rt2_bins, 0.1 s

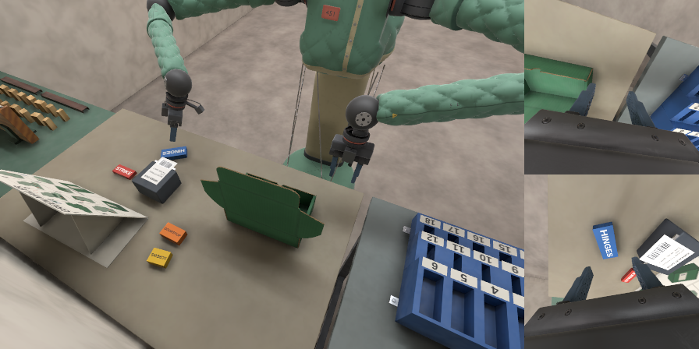R 666 -469 137, 22 -29 -93, 79 61 -1, 70. L 639 178 162, 22 1 -98, -1 100 1, 56. Base. Camera 1186 187 781, -56 -30 -77, -43 90 -3

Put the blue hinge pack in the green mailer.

0 129 124 120 128 127 125 92 128 128 128 128 128 128 124 128 128 128
